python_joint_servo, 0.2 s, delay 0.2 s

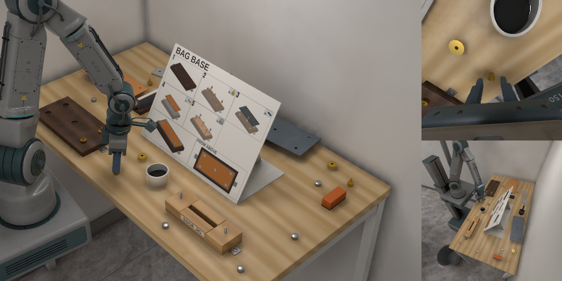R joints -38 19 -37 142 29 33 6, 336 36 40, -12 7 -99, -51 -86 0, 35. Torso joints 484. Base. Camera -254 -1243 1202, 46 64 -62, 81 -58 0
arm.servo_j([-0.664, 0.331, -0.653, 2.486, 0.514, 0.575, 0.102])
arm.gripper.move(0.035)
torso.move(0.484)
base.move(0.000, 0.000, 0.000)

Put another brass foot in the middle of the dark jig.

arm.servo_j([-0.597, 0.388, -0.585, 2.497, 0.601, 0.516, 0.010])
